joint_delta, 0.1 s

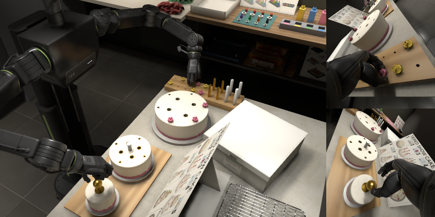R joints 118 77 -122 92 123 -58 -48, 501 -382 1058, 0 0 -100, 61 79 -1, 44, tips 13 11 104, 20 67 105, 5 68 105, -8 34 56, -18 32 50. L joints 56 72 -67 89 113 -60 -64, 489 351 942, 0 0 -100, -38 92 0, 19, tips 12 -22 104, 20 -54 105, 5 -54 105, -8 -34 54, -18 -33 49. Torso joints 769. Base. Camera 949 -733 1811, -37 64 -67, 88 48 -2

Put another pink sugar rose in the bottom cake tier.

Rt500500500m500500500r500500500l500500500 L500500500500500500500484t502483495i499508497m500507497r500500499l501500499 B500500500
